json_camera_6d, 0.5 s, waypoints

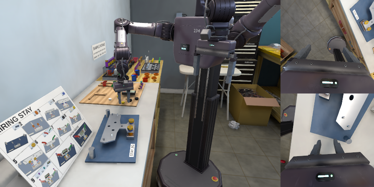R -97 46 1105, 2 93 38, -94 15 -32, 42. L 249 -63 640, 2 92 39, -67 -28 69, 110. Base. Camera 1441, -2 -92 -39
{"right": {"position": [-0.097, 0.046, 1.105], "rotation": [0.347, 0.350, -0.870, -0.938, 0.146, -0.315], "gripper": 0.042}, "left": {"position": [0.249, -0.063, 0.640], "rotation": [-0.741, 0.272, -0.614, -0.671, -0.278, 0.687], "gripper": 0.110}, "base": [0.000, 0.000, 0.000]}

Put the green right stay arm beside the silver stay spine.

{"right": {"position": [-0.124, 0.001, 1.223], "rotation": [0.809, 0.213, -0.548, -0.588, 0.316, -0.745], "gripper": 0.042}, "left": {"position": [0.248, -0.063, 0.641], "rotation": [-0.741, 0.271, -0.615, -0.671, -0.277, 0.687], "gripper": 0.110}, "base": [0.000, 0.000, 0.000]}
